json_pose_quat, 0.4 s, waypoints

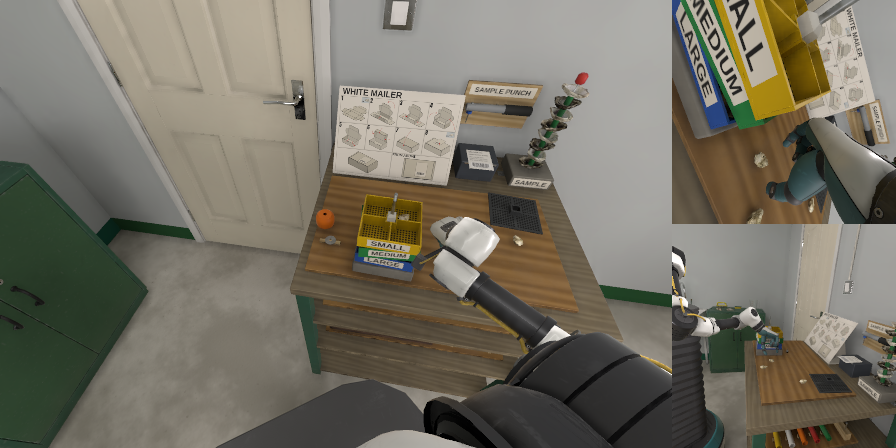R 359 -478 71, -8 -38 -92, 99 -16 -2, 38, tips 15 10 125, 15 84 126, 6 43 74, -10 40 66, -21 39 59. Base. Head -24 49. Camera 61 -37 694, 60 -26 -76, -41 -91 0
{"arm": {"position": [0.359, -0.478, 0.071], "rotation": [0.122, 0.744, 0.638, -0.158], "gripper": 0.038, "thumb": [0.015, 0.010, 0.125], "index": [0.015, 0.084, 0.126], "middle": [0.006, 0.043, 0.074], "ring": [-0.010, 0.040, 0.066], "little": [-0.021, 0.039, 0.059]}, "base": [0.000, 0.000, 0.000], "head": [-0.419, 0.854]}

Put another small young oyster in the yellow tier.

{"arm": {"position": [0.365, -0.480, 0.032], "rotation": [0.122, 0.742, 0.641, -0.156], "gripper": 0.027, "thumb": [0.015, 0.019, 0.125], "index": [0.015, 0.075, 0.126], "middle": [0.006, 0.044, 0.074], "little": [-0.021, 0.040, 0.059]}}
